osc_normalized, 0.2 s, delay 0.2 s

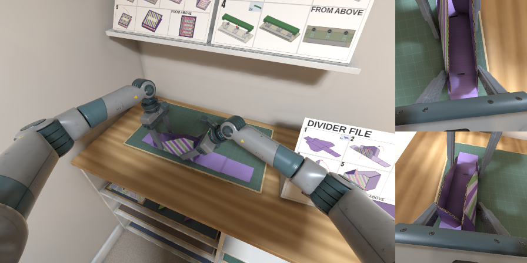R 664 150 32, 16 66 -74, 97 -23 0, 87. L 694 263 37, -5 -24 -97, -97 25 -1, 82. Base. Head 10 43. Camera 137 15 649, 71 13 -69, 18 -98 0

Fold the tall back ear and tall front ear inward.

[0.000, -0.003, 0.001, 0.000, 0.000, 0.000, -0.33, 0.000, 0.000, 0.001, 0.000, 0.000, 0.000, -0.13, 0.000, 0.000, 0.000, 0.000, 0.000]
